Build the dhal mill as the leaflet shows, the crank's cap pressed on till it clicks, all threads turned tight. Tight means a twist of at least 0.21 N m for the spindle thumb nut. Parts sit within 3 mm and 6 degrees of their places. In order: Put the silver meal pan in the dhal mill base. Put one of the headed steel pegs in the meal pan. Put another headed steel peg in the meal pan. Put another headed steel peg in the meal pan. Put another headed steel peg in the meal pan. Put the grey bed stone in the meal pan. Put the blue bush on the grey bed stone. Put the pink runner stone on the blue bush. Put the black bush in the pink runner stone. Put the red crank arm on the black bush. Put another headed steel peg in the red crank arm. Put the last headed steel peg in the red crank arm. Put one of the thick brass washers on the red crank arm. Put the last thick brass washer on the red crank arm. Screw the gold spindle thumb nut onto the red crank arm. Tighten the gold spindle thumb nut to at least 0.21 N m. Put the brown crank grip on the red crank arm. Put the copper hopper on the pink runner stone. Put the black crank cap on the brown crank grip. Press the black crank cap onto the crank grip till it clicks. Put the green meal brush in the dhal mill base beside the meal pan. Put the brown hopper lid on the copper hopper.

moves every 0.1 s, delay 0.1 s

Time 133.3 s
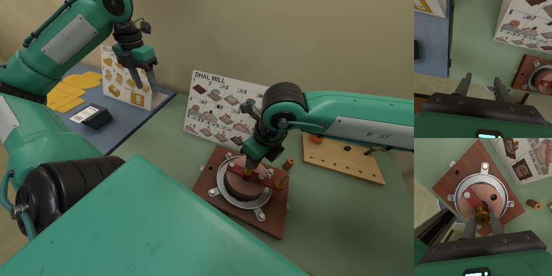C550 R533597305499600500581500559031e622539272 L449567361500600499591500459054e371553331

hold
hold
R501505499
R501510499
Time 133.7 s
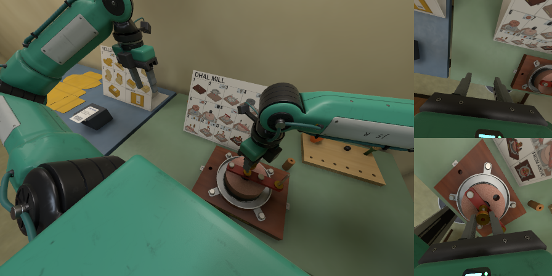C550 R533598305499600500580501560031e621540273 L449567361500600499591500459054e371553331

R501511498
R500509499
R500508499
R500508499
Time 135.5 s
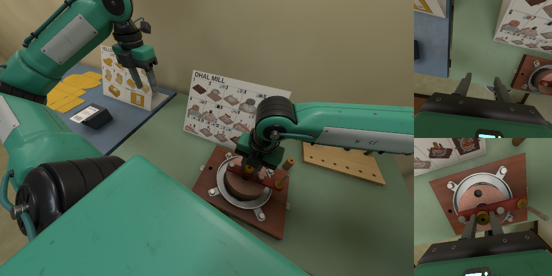C550 R533604305499600501581501442031e621538273 L449567361500600499591500459054e371553331

R500499499500554501500e498490498
R500499499500555501500
R500498499500554501500
R500498499500555501500
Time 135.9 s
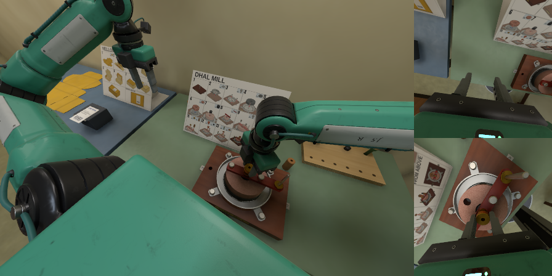C550 R533604305499600500517501401031e620533273 L449567361500600499591500459054e371553331

R500498499500555501500e497487498
R500498499500554501500
R500498499500554501500
R500498499500554501500
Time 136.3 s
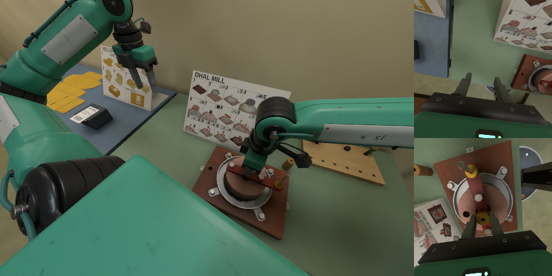C550 R533604304499600500435500424031e618527272 L449567361500600499591500459054e371554331

R500498499500555501500e494484497
R500498499500554501500
R500498499500554501500
R500498500500554501500
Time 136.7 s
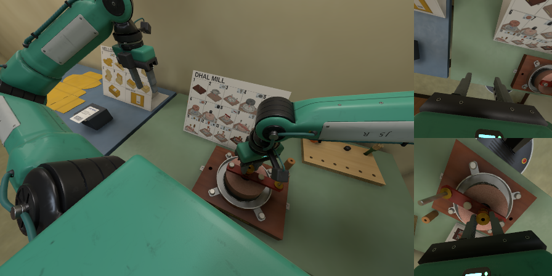C550 R533604304499600501402499482031e616522271 L449567361500600499591500459054e371554331

R500498500500554501500
R500498500500555501500e492483497
R500498499500555501500
R500498499500554501500
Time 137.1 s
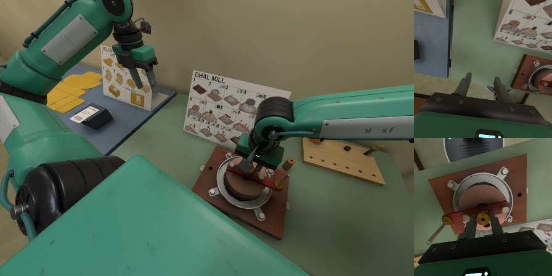C550 R533604304499600500417499556031e613516270 L449567361500600499591500459054e371553331

R500498499500554501500
R500498499500554501500e488480495
R501497499500551501500
R501497499500533500500
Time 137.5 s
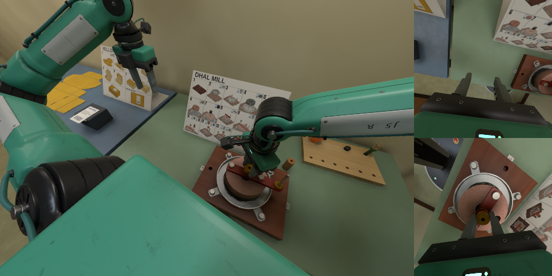C550 R533604304499600500480499598031e609508268 L449567361500600499591500459054e371554331

R501497499500513500500
hold
hold
R501498499500500500513
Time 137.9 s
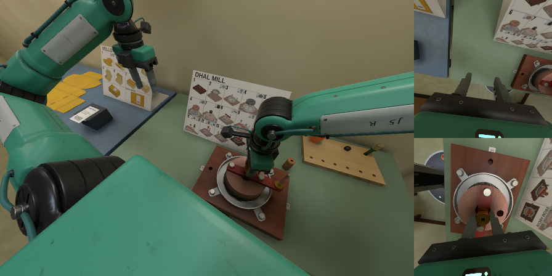C550 R533604304499600500510500600031e607504267 L449567361500600499591500459054e371553331

hold
hold
R500499499
R500499499500496500500
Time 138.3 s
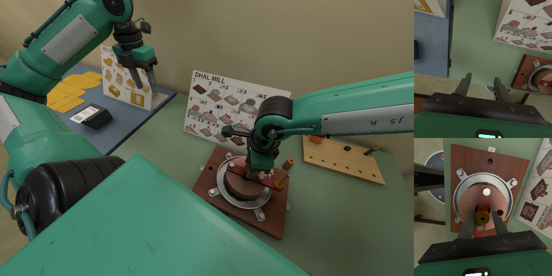C550 R533604305499600500510500599044e607504267 L449567361500600499591500459054e371553331

R500500498500478500500
R500500498501458500500
R500500498501447500500
R500499499501445500500
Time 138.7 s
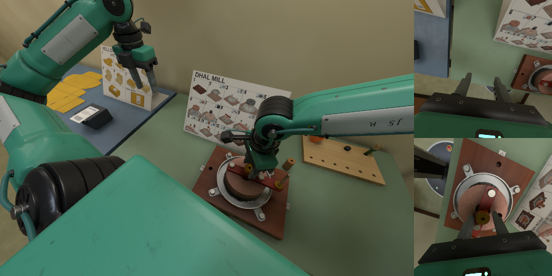C550 R533604305499600500480499598044e609508268 L449567361500600499591500459054e371553331

R500499499500445500500
R500499499500445499500
R500500499501445499500e507518505
R500500498501444500500
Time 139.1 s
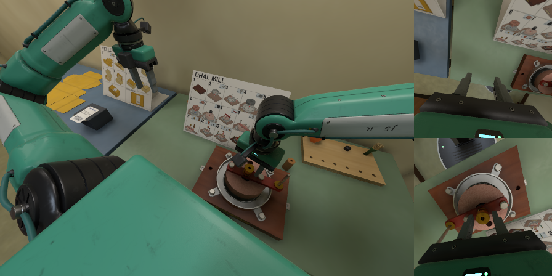C550 R533604305499600500416499555044e614516270 L449567361500600499591500459054e371553331

R501500498500445500500e508515502
R501499498500445500500
R500499499501445500500
R500499499501445500500
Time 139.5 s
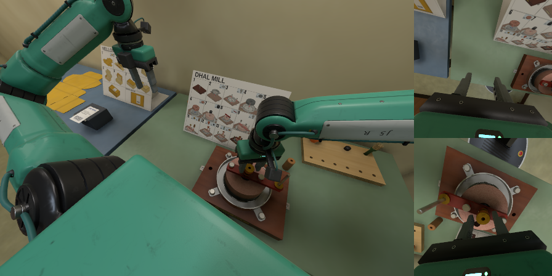C550 R533604305499600500402499479044e617523271 L449567361500600499591500459054e371553331

R500499499500446500500
R500500499500445500500e503512503
R500500498500444500500
R500499498501444500500
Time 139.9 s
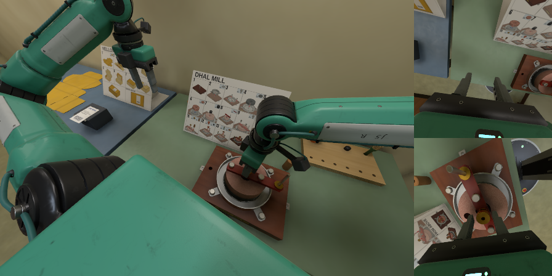C550 R533604305499600500446499416044e619529272 L449567361500600499591500459054e371554331

R500499499501445500500
R500500499501445500500
R500499499500445500500e501510502
R500499498500445500500
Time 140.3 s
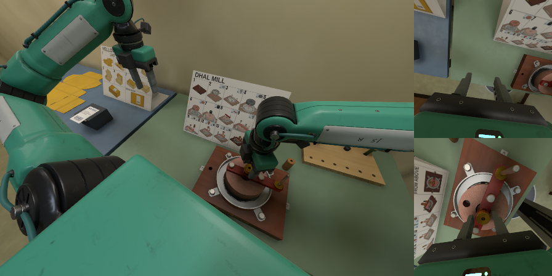C550 R533604305498600501522501403044e620535273 L449567361500600499591500459054e371554331

R501499499501445499500
R501500499501445500500
R500500499500445500500
R500499498500445500500e500509502
